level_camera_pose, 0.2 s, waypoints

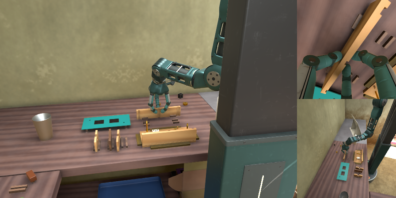R 37 489 1014, -1 100 0, 14 1 -99, 21, tips 0 -19 153, 16 9 153, -16 9 152. Base. Camera 534, -1 39 92, 100 3 0
R509622503499600500514501401021t500500500i500500500m500500500 B500500500

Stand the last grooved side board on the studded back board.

R509622503499600500514500401019t500499500i501500500m504498501
